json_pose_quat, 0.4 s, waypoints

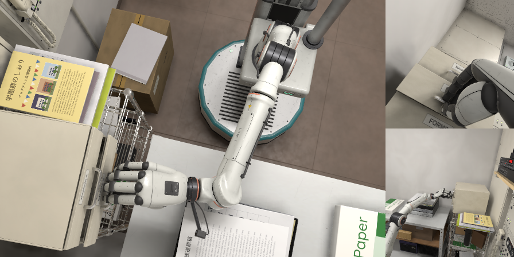R 762 -388 119, 21 -90 -39, 4 -39 92, 0, tips 22 56 176, 30 76 178, 6 75 177, -17 75 173, -39 75 155. Camera 732 -176 1087, -19 -5 -98, -24 97 0
{"arm": {"position": [0.762, -0.388, 0.119], "rotation": [0.547, 0.831, 0.073, 0.077], "gripper": 0.000, "thumb": [0.022, 0.056, 0.176], "index": [0.030, 0.076, 0.178], "middle": [0.006, 0.075, 0.177], "ring": [-0.017, 0.075, 0.173], "little": [-0.039, 0.075, 0.155]}}

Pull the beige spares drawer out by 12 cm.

{"arm": {"position": [0.759, -0.345, 0.121], "rotation": [0.546, 0.831, 0.072, 0.078], "thumb": [0.024, 0.083, 0.164], "index": [0.029, 0.061, 0.172], "middle": [0.007, 0.071, 0.175], "ring": [-0.017, 0.070, 0.171]}}
